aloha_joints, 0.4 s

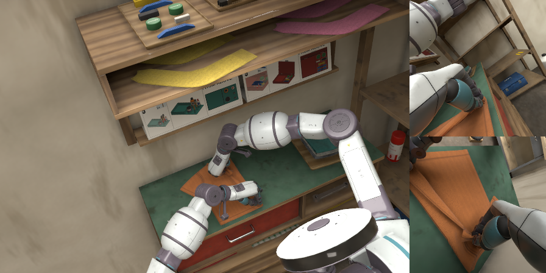R joints 147 22 -122 79 -66 48 115, 907 -53 879, 47 -32 -82, -15 89 -43, 0, tips 21 46 154, 31 63 155, 6 61 153. L joints 97 36 -60 107 99 -53 -37, 676 -91 872, 6 -41 -91, 5 91 -41, 0, tips 21 -48 154, 30 -64 155, 6 -60 154. Torso joints 286. Base. Camera -249 397 2185, 71 -24 -66, -43 -89 -14
[1.687, 0.624, -1.050, 1.872, 1.734, -0.918, -0.648, 0.00, 0.021, -0.048, 0.154, 0.030, -0.064, 0.155, 0.006, -0.060, 0.154, 2.574, 0.392, -2.137, 1.384, -1.151, 0.846, 2.013, 0.00, 0.021, 0.046, 0.154, 0.031, 0.063, 0.155, 0.006, 0.061, 0.153, 0.286, 0.000, 0.000, 0.000]

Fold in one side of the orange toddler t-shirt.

[1.744, 0.609, -1.095, 1.869, 1.693, -0.955, -0.590, 0.00, 0.026, -0.087, 0.136, 0.028, -0.038, 0.143, 0.007, -0.051, 0.149, 2.555, 0.434, -2.106, 1.393, -1.125, 0.820, 1.990, 0.00, 0.026, 0.083, 0.137, 0.028, 0.038, 0.143, 0.007, 0.052, 0.148, 0.287, 0.000, 0.000, 0.000]
